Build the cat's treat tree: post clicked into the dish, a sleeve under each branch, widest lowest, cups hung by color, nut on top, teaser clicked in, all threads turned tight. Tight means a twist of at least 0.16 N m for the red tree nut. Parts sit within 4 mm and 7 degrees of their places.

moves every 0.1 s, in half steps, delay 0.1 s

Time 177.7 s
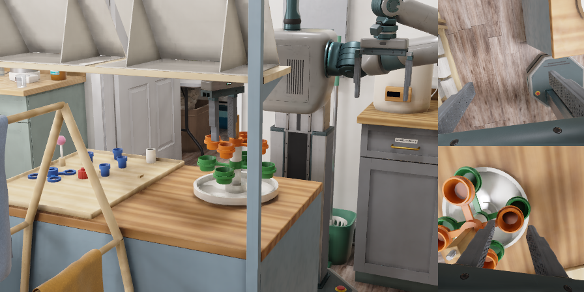C515 R501606675502600497427500432055e455534751 L619583689500600500409500542128e695543714

R399462574483508486500
R396480587480508485500e368496623
R402494595480508485497e372510632
R412510604480508485497e378524640
R421524609480508485500e386540645
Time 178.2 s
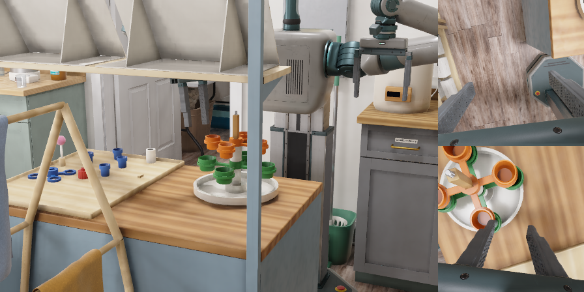C515 R480602692512598482423498436052e427533777 L618582689500600500409500542128e695543714

R429536612480508485500e397550649
R434546614482508484500e409558653
R441552615482508484500
R444554616482508484497
R444554616482506484500
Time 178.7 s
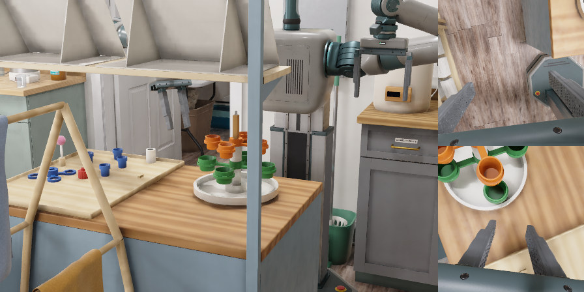C515 R467612715521592467419497441049e408545810 L618582689500600500409500542128e695543714

R443554614483506486500
R445554613481508486500
R445554613481508486497
R445552615480508485500
R445552613480508485500
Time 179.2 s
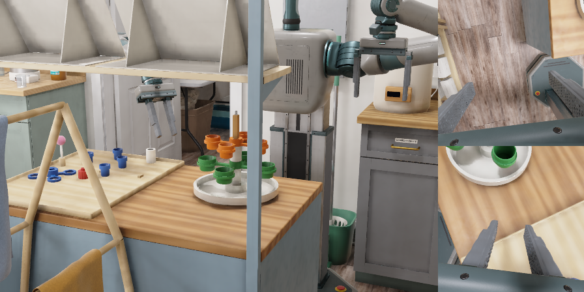C515 R455623738528584454416498446046e404560848 L618582689500600500409500542128e695543714

R443552614481508486500
R445552613481508486500
R446550611483506486500
R451544598484506487497e559522631
R461534576487506490500e549520599
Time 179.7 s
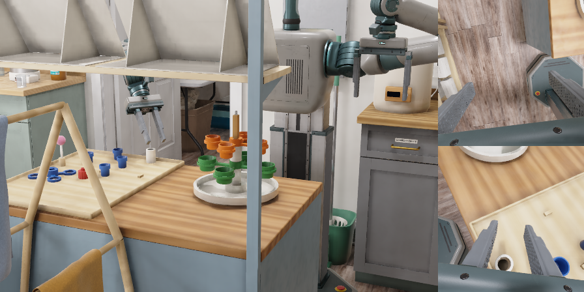C515 R443634761533574441413500450043e414568884 L618582689500600500409500542128e694543714

R474524551
R488512527497502497500
hold
hold
hold
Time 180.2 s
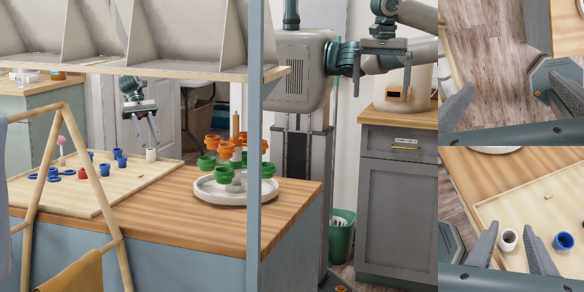C515 R440637768534571438412500452043e418570892 L618582689500600500409500542128e694543714

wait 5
R503498501
R504498500
hold
hold
hold
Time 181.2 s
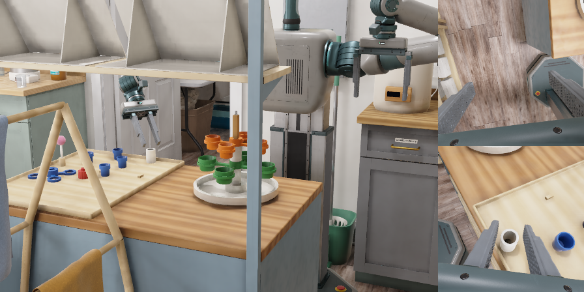C515 R440637767534571438412500452043e418570892 L618582689500600500409500542128e694543714

R501510502
R499524503
R498538501
R501544502
R501540502498500501500
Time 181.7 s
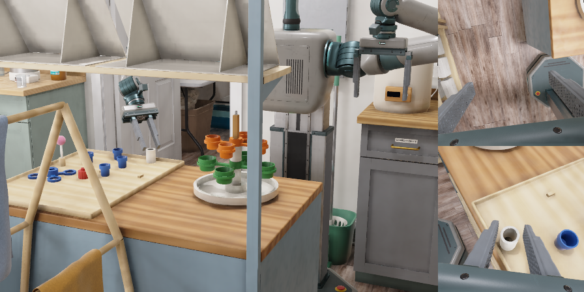C515 R440643767534571438412500452043e417570890 L618582689500600500409500542128e694543714

R501532502
R501520502
R501508502500500500500
hold
R501498502500500500460
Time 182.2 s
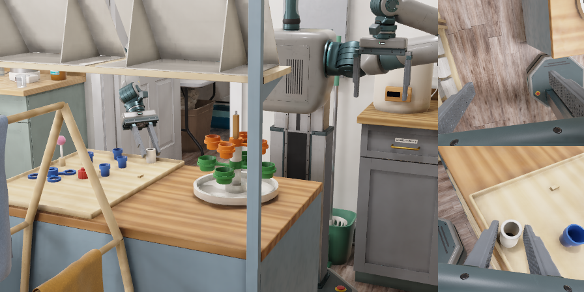C515 R440647767534570438412500452043e417570889 L618582689500600500409500542128e694543714

R503498501500500500460
R503498501500500500462
hold
R501498502
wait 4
R506482498
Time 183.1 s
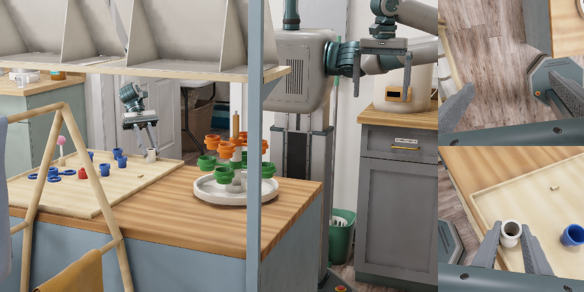C515 R440647767534571438412500452032e416570889 L618582689500600500409500542128e694543714

R511464491
R529444472
R547432451500502500500
R564422435
R570416426500504500500
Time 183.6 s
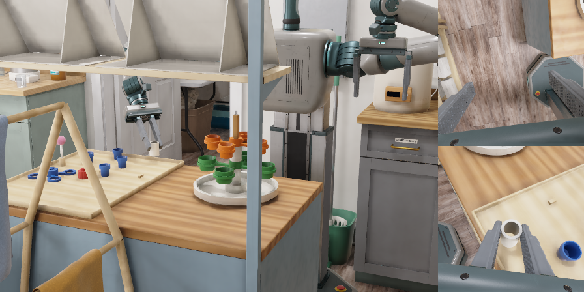C515 R446637761534571438412500452032e414568884 L618582689500600500409500542128e694543714

R573410422
R575410422497504499500
R578410423497504499500
R578412423497504499500e468464381 Le500500500
R579414420
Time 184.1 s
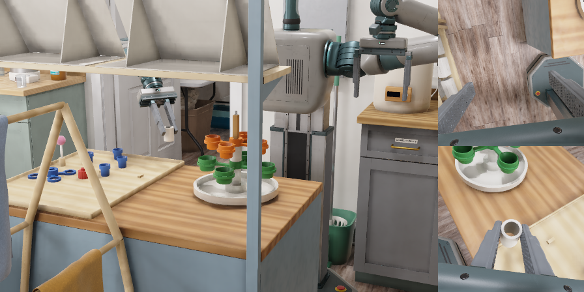C515 R462619744532571437411500455032e407564865 L618582689500600500409500542128e694543714

R578416418500504500500
R580420417500504500500
R582422417
R583424416497504499500e506442353
R584426413497504499500e518436350
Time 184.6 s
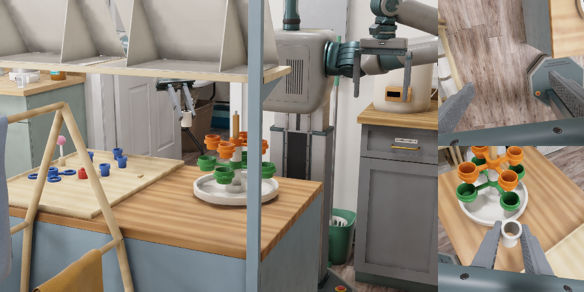C515 R476604728531571436410500457032e404556841 L618582689500600500409500542128e694543714

R584430413497506499500e528436353
R585432411e537436355
R586436412500504500500
R585436411498504501500
R586436412498504501500
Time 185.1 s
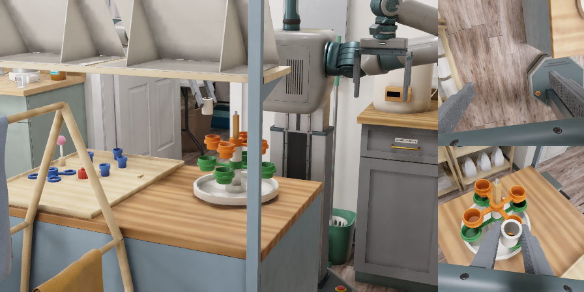C515 R495589707528571435408500460032e411540805 L618583689500600500409500542128e694543714

R586438412497504499500e567446379
R582442417497504499500
R573452427499504498500
R553472446
R533492466
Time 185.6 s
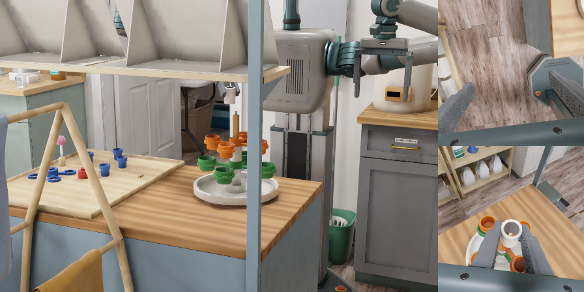C515 R511578690527571435407500462032e424530784 L619583689500600500409500542128e695543714

R515506485498502501500
R505510496
R501510502
R502510504
hold
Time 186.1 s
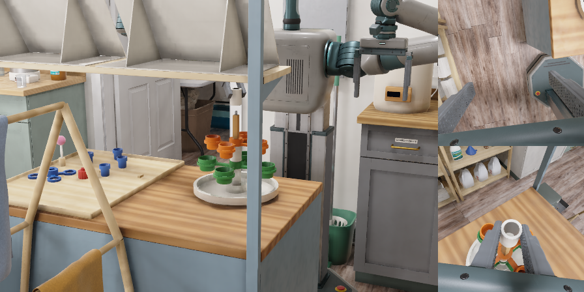C515 R513580688526570434407500463032e426531781 L618582689500600500409500542128e695543714

hold
hold
R497498503
hold
hold
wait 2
